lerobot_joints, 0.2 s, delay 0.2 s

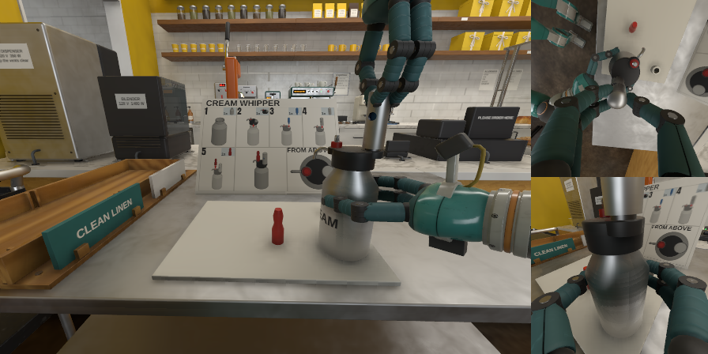R joints 32 15 -18 102 67 -44 49, 522 47 103, 46 87 -14, 88 -47 0, 72, tips 0 -47 145, 12 42 146, -12 42 146. L joints 120 38 -85 72 -68 91 88, 521 29 246, 0 0 -100, 87 49 0, 15, tips 0 15 144, 12 -16 146, -12 -17 146. Torso joints 468. Base. Head 25 17. Camera 192 39 223, 87 40 -29, 42 -91 0
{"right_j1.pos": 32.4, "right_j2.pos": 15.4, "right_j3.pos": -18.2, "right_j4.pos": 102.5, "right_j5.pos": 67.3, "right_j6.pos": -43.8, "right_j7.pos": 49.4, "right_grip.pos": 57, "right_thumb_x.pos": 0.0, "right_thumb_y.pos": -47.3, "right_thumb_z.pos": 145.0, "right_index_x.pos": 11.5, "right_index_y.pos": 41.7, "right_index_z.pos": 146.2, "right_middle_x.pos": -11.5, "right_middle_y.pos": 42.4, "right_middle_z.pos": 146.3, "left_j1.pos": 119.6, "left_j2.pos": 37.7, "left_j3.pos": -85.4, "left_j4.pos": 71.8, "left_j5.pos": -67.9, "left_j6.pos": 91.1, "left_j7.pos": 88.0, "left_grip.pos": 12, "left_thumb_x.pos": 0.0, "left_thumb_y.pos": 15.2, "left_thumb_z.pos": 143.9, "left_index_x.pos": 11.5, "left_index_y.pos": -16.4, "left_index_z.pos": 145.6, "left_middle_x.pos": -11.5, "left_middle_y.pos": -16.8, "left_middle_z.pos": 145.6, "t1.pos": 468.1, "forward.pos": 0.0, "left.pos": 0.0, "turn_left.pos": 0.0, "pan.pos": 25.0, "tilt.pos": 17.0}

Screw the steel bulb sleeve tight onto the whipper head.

{"right_j1.pos": 32.3, "right_j2.pos": 15.4, "right_j3.pos": -18.2, "right_j4.pos": 102.4, "right_j5.pos": 67.6, "right_j6.pos": -43.9, "right_j7.pos": 49.5, "right_grip.pos": 45, "right_thumb_x.pos": 0.0, "right_thumb_y.pos": -5.5, "right_thumb_z.pos": 134.3, "right_index_x.pos": 11.5, "right_index_y.pos": 9.6, "right_index_z.pos": 139.3, "right_middle_x.pos": -11.5, "right_middle_y.pos": 10.3, "right_middle_z.pos": 139.4, "left_j1.pos": 116.8, "left_j2.pos": 37.2, "left_j3.pos": -80.3, "left_j4.pos": 72.2, "left_j5.pos": -72.0, "left_j6.pos": 93.8, "left_j7.pos": 40.8, "left_grip.pos": 0, "left_thumb_x.pos": 0.0, "left_thumb_y.pos": -14.7, "left_thumb_z.pos": 126.0, "left_index_x.pos": 11.5, "left_index_y.pos": 9.6, "left_index_z.pos": 133.6, "left_middle_x.pos": -11.5, "left_middle_y.pos": 7.6, "left_middle_z.pos": 134.7, "t1.pos": 468.3, "forward.pos": -0.2, "left.pos": 0.1, "turn_left.pos": 0.0, "pan.pos": 24.9, "tilt.pos": 17.0}
